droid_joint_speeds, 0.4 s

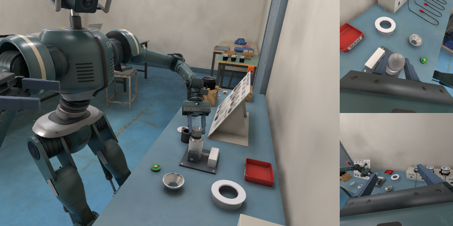R joints 3 34 59 135 -75 84 -20, 336 -337 401, 77 63 -7, 63 -77 5, 110. L joints 53 66 -68 116 -98 39 -13, 467 170 133, 41 -61 -68, -83 -56 0, 41. Torso joints 371. Base. Camera 763 -585 566, -45 79 -41, 86 51 5

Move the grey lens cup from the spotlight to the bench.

[0.00, 0.00, 0.00, 0.00, 0.00, 0.00, 0.00, 0.00, 0.06, 0.03, 0.04, 0.09, 0.04, 0.09, 0.04, 0.66, 0.000, 0.000, 0.000, 0.000]
